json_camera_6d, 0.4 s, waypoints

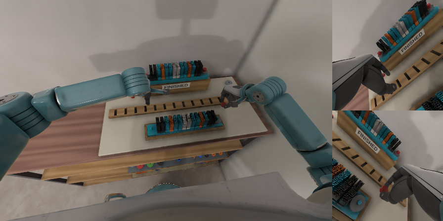R 276 -34 606, 0 56 83, -15 -82 56, 8, tips 15 31 124, 16 63 125, 7 45 63. L -83 -53 573, 0 57 82, 15 81 -56, 17, tips 15 -24 124, 15 -68 125, 7 -44 74. Base. Camera 1370, 0 -57 -82
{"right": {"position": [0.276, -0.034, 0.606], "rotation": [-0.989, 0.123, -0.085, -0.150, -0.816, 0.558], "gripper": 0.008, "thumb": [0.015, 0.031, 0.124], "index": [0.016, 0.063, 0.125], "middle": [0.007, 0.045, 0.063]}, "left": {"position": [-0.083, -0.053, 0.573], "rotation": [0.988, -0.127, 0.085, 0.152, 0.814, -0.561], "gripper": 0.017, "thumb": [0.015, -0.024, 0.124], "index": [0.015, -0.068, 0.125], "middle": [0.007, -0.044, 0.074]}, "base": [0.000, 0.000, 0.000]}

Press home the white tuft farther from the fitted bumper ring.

{"right": {"position": [0.254, 0.013, 0.585], "rotation": [-0.989, 0.121, -0.088, -0.150, -0.812, 0.564], "gripper": 0.000, "thumb": [0.016, 0.039, 0.122], "index": [0.017, 0.055, 0.123], "middle": [0.007, 0.045, 0.063]}, "left": {"position": [-0.158, -0.065, 0.585], "rotation": [0.988, -0.126, 0.087, 0.153, 0.813, -0.561], "gripper": 0.019, "thumb": [0.015, -0.023, 0.124], "index": [0.015, -0.070, 0.125], "middle": [0.006, -0.044, 0.074]}, "base": [0.000, 0.000, 0.000]}
